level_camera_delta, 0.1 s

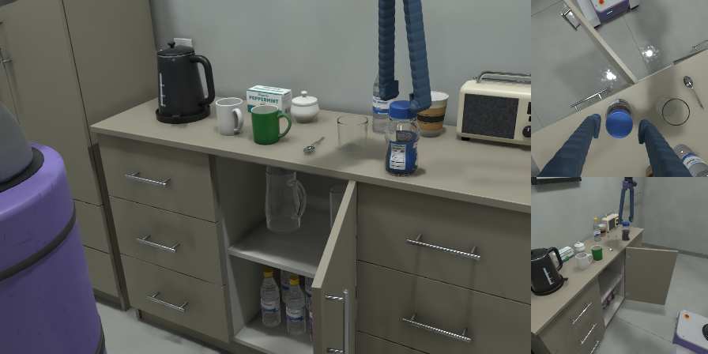R 298 396 1270, 10 99 6, -44 0 90, 86. Camera 1386, -2 42 91, 100 6 0

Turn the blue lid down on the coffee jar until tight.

R500491500495501510500
